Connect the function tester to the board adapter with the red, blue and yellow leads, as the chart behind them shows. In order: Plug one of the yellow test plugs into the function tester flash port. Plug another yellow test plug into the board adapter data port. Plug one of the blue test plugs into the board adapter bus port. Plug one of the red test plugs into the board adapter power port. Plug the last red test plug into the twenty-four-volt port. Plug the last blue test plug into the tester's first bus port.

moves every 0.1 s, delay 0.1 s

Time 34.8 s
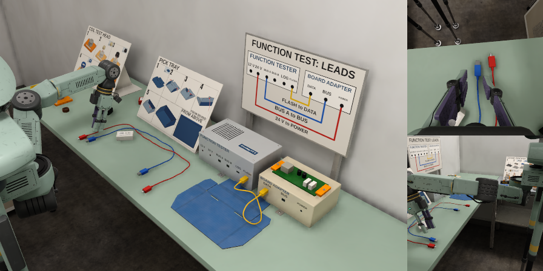C533 R390715602470593477439501579031e352663545

hold
hold
hold
R498506498
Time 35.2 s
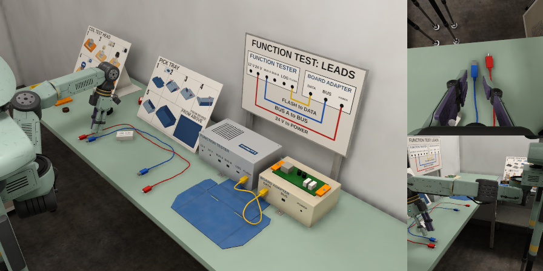C533 R390716602470593477440500580031e352663545

R496512495
R495517494
R496518496500499500500
R498515498
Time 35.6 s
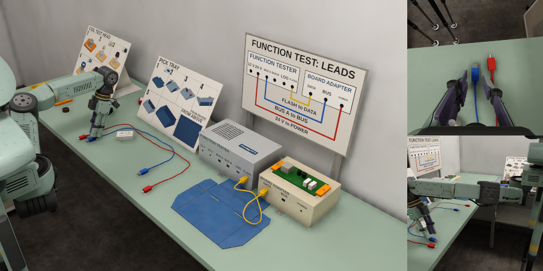C533 R388722600470593477440500580031e348666545

R499509500
R500504500
R500502500
hold
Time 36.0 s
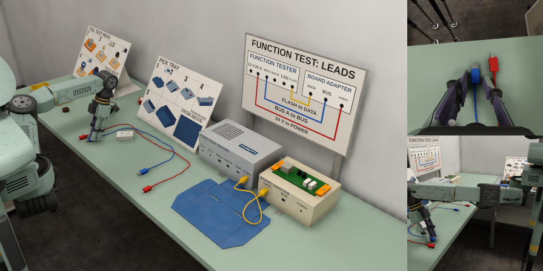C533 R388725600470593477439500579031e348667545

hold
R500501500500500500469
hold
hold
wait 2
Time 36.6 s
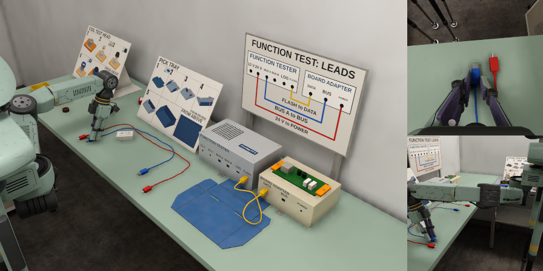C533 R388725600470593477439500579016e348667545

hold
hold
hold
hold
